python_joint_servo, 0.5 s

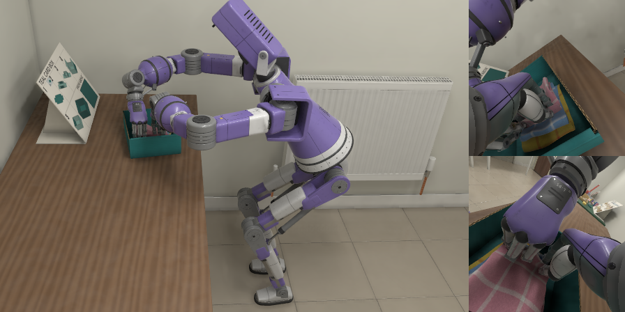R joints 124 24 -90 67 121 -70 -63, 587 -21 49, -1 -1 -100, -16 99 -1, 1, tips 17 33 125, 22 49 125, 4 50 126, -13 47 122. L joints 127 31 -96 100 101 -48 -16, 509 -34 49, 0 -1 -100, -17 99 -1, 0, tips 15 -37 124, 22 -52 126, 5 -52 125, -13 -48 123. Torso joints 275. Base. Camera 444 1688 1051, -11 -84 -54, -99 9 6
right.servo_j([2.162, 0.421, -1.573, 1.164, 2.113, -1.222, -1.099])
right.gripper.move(0.001)
right.move_thumb(0.017, 0.033, 0.125)
right.move_index(0.022, 0.049, 0.125)
right.move_middle(0.004, 0.050, 0.126)
right.move_ring(-0.013, 0.047, 0.122)
left.servo_j([2.222, 0.544, -1.671, 1.737, 1.759, -0.844, -0.285])
left.gripper.move(0.000)
left.move_thumb(0.015, -0.037, 0.124)
left.move_index(0.022, -0.052, 0.126)
left.move_middle(0.005, -0.052, 0.125)
left.move_ring(-0.013, -0.048, 0.123)
torso.move(0.275)
base.move(0.000, 0.000, 0.000)

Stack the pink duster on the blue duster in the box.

right.servo_j([2.156, 0.419, -1.572, 1.167, 2.110, -1.214, -1.100])
right.gripper.move(0.000)
right.move_thumb(0.016, 0.043, 0.122)
right.move_index(0.021, 0.054, 0.126)
right.move_middle(0.004, 0.055, 0.125)
right.move_ring(-0.013, 0.057, 0.122)
left.servo_j([2.226, 0.544, -1.676, 1.740, 1.752, -0.848, -0.278])
left.move_thumb(0.016, -0.044, 0.121)
left.move_index(0.021, -0.053, 0.125)
left.move_middle(0.004, -0.056, 0.124)
left.move_ring(-0.013, -0.055, 0.123)
